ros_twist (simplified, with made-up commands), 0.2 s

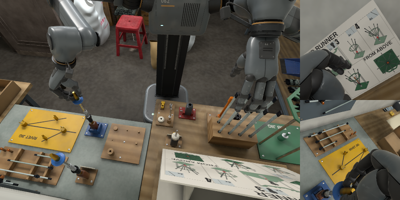R 544 -384 292, -6 25 -97, 25 -93 -26, 10, tips 17 30 124, 25 59 125, 6 53 124, -13 40 66. L 590 142 429, 0 0 -100, -100 0 0, 96, tips 17 13 122, 29 -106 123, 6 -107 125, -18 -107 121. Base. Camera 887 -69 778, -58 -6 -82, -8 100 -1

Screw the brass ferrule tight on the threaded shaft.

right_twist: {linear: {x: 0.000, y: 0.000, z: 0.000}, angular: {x: 0.00, y: 0.00, z: 0.00}}
right_gripper: {position: 0.000}
right_thumb: {thumb_x: 0.021, thumb_y: 0.152, thumb_z: -0.081}
right_index: {index_x: -0.010, index_y: -0.078, index_z: -0.038}
right_middle: {middle_x: 0.000, middle_y: -0.073, middle_z: -0.041}
right_ring: {ring_x: 0.001, ring_y: 0.000, ring_z: -0.015}
left_twist: {linear: {x: 0.000, y: 0.000, z: 0.000}, angular: {x: 0.00, y: 0.00, z: 0.00}}
left_gripper: {position: 0.096}
left_thumb: {thumb_x: 0.000, thumb_y: 0.000, thumb_z: 0.000}
left_index: {index_x: 0.000, index_y: 0.000, index_z: 0.000}
left_middle: {middle_x: 0.000, middle_y: 0.000, middle_z: 0.000}
left_ring: {ring_x: 0.000, ring_y: 0.000, ring_z: 0.000}
cmd_vel: {linear: {x: 0.000, y: 0.000}, angular: {z: 0.00}}
